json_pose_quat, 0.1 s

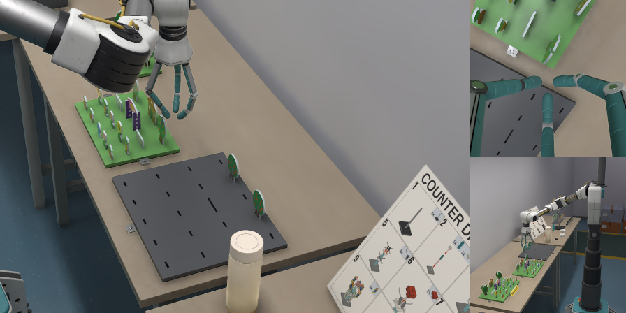R 580 -103 110, 2 0 -100, 99 -10 2, 18, tips 0 -16 199, 13 8 199, -13 8 199. Base. Camera -99 -1442 1124, 43 67 -60, 86 -50 5
{"arm": {"position": [0.580, -0.103, 0.110], "rotation": [0.008, 0.742, 0.670, 0.009], "gripper": 0.018, "thumb": [0.000, -0.016, 0.199], "index": [0.013, 0.008, 0.199], "middle": [-0.013, 0.008, 0.199]}, "base": [0.000, 0.000, 0.000]}

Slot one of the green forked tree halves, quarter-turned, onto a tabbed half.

{"arm": {"position": [0.594, -0.173, 0.120], "rotation": [0.005, 0.743, 0.670, 0.005], "thumb": [0.000, -0.015, 0.199], "middle": [-0.014, 0.008, 0.200]}}
